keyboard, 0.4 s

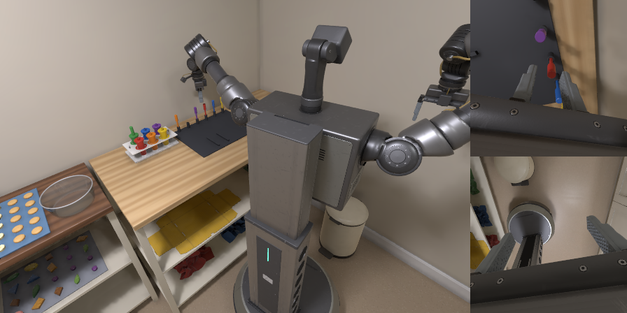R 686 482 811, 0 100 0, 78 0 -63, 110. L -243 598 1417, 0 100 -1, -21 1 98, 36. Base. Camera 754, -4 59 81, 100 7 0

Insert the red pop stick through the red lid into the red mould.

L> d9 f9 w7
